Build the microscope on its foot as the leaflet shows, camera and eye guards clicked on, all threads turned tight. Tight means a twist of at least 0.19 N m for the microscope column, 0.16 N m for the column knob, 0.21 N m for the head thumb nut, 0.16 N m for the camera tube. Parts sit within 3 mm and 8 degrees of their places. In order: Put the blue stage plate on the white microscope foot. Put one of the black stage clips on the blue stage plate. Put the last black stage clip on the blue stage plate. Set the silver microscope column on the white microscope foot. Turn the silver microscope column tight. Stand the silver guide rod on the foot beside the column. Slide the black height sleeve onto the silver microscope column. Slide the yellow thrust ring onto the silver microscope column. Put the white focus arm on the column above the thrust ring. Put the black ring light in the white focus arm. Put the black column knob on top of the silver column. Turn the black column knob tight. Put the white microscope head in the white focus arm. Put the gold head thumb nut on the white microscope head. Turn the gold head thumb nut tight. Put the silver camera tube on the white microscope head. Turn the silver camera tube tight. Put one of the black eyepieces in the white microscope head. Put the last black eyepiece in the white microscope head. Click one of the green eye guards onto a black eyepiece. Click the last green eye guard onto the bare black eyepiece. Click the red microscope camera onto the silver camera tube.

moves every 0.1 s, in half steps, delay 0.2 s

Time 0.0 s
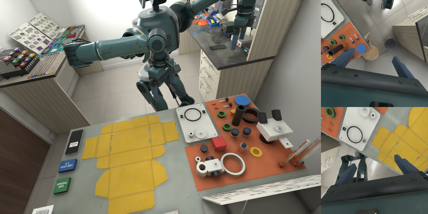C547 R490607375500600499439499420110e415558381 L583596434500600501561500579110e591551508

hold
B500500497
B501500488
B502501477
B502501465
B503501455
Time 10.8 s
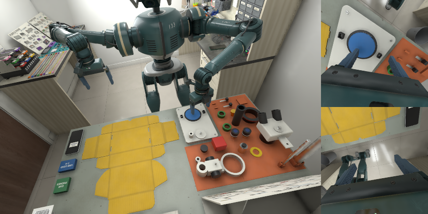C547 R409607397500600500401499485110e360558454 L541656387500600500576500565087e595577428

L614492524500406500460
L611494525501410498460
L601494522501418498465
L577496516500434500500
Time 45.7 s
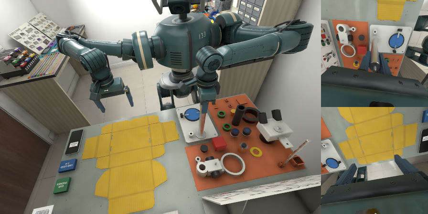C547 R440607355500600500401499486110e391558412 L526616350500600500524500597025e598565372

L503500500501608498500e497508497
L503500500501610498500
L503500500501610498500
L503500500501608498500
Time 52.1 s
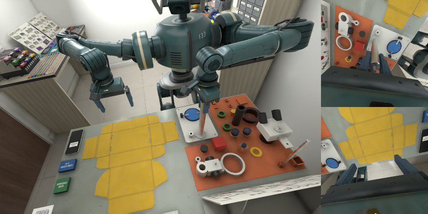C547 R440607355500600500401499486110e391558412 L526617350500600500497500600025e599564372

L503500500500618497500
L503500500500618497500
L503500500500618497500
L503500500500618497500
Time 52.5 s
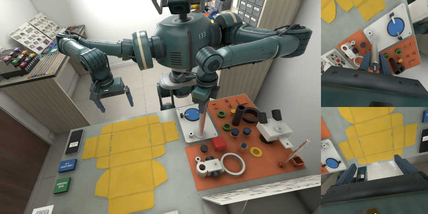C547 R440607355500600500401499486110e391558412 L526617350500600501582500557025e599568371

L503500500500618497500e497508497
L503500500500616497500
L503500500500616497500
L503500500500618497500
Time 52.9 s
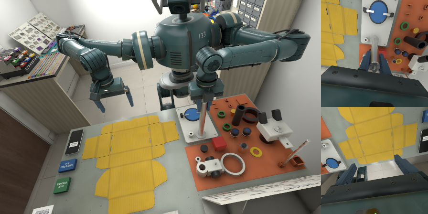C547 R440607355500600500401499486110e391558412 L526617350500600501599500483025e598571371

L503500500501618498500
L503500500501608498500
L503500500501568498500
hold
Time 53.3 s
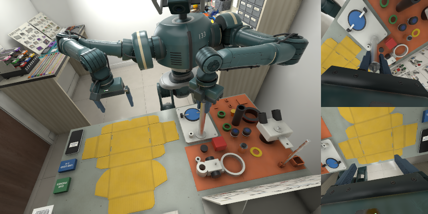C547 R440607355500600500401499486110e391558412 L526617350500600500546500411025e598574370

L503500500500504497500
hold
L503500500501500498510
L503500500500498497506
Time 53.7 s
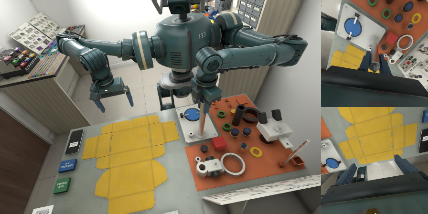C547 R440607355499600500401499486110e391558412 L526617350500600500541500409025e598575370

hold
L500500500500500500500
L500500500500492500500
L500500500500456500500
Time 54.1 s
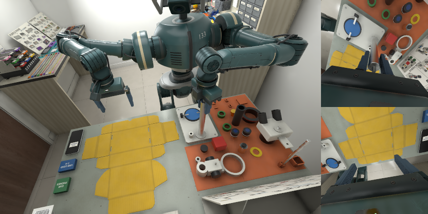C547 R440607355499600500401499486110e391558412 L527617350501600500542500409031e598574370

L499500502500418500500e499486502
L499500502500400500500
L500500500500396500500
L501500498499396502500
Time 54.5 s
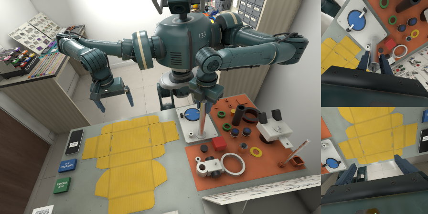C547 R440607355499600500401499486110e391558412 L527617350501600501581499442031e598572370

L500500500497396500500
L500500500500396500500
L497500500500396500500
L500500500500396500500e499480504
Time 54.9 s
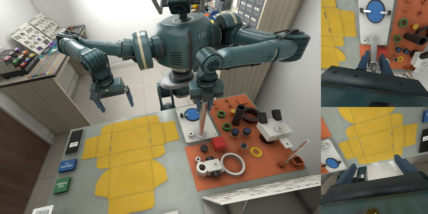C547 R440607355499600500401499486110e391558412 L527617350501600501597499526031e598570371

L500500500500396500500
L500498500497398500500
L500498500497398500500
L500500500500396500500
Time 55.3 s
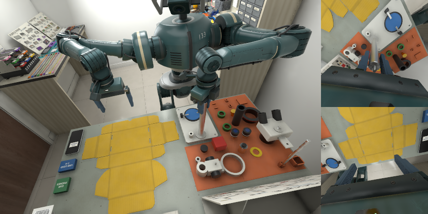C547 R440607355499600500401499486110e391558412 L527617350501600500550499586031e598567372

L500500500500396500500
L500500500500396500500
L500500500499404502484
L500500500497440500500
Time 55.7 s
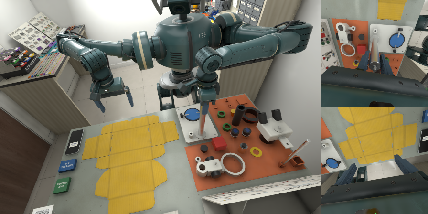C547 R440607355499600500401499486110e391558412 L527617350501600501484499599031e598564372

L498500499500480500500
hold
L500500500500508500500
L500500500500548500500
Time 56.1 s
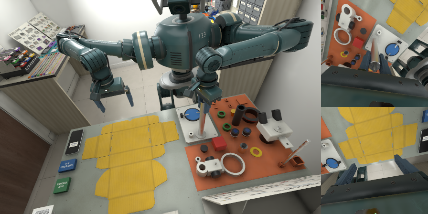C547 R440607355499600500401499486110e391558412 L527617350501600501459500591025e598563373

L500500500500592500500e500508497
L500500500500612500500
L500500500500616500500
L500500500500616500500
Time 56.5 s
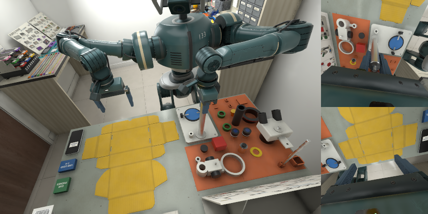C547 R440607355499600500401499486110e391558412 L527617350501600500525500597025e598565372

L500500500501616498500
L500500500501616498500
L502500501501614498500
L500500503501614498500
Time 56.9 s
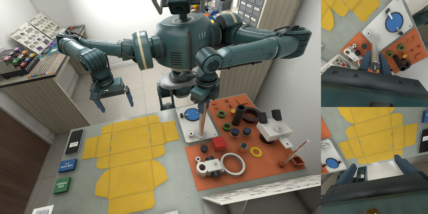C547 R440607355499600500401499486110e391558412 L526617350500600500585500553025e598569371

L502500501501616498500e497508497
L503500503501616498500
L503500503503610497500
L503500503503570497500
